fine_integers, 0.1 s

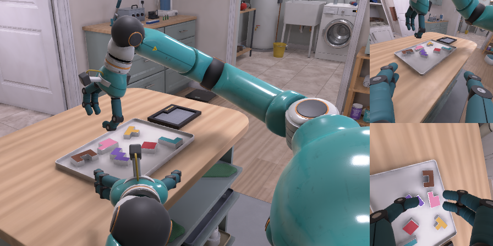R 592 -219 113, 38 4 -93, 80 -52 30, 41, tips 0 -30 130, 12 27 130, -12 27 130. L 420 -36 96, 36 -87 -34, -93 -38 -2, 126, tips 0 75 145, 12 -74 147, -12 -74 147. Base. Camera 216 456 461, 20 -88 -43, -97 -23 1
59225,-21928,11310,25627,14495,5328,4050,0,-3019,12952,1152,2741,13010,-1151,2741,13010,41963,-3606,9615,17809,-12150,12714,12610,0,7514,14544,1152,-7410,14652,-1152,-7410,14652,0,0,0

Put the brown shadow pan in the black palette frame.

61023,-21480,7956,26412,14837,2938,4041,0,-2918,12974,1152,2853,13147,-1151,2853,13147,41943,-3588,9643,17796,-12151,12714,12610,0,7516,14543,1152,-7410,14652,-1151,-7410,14652,-5,-1,0
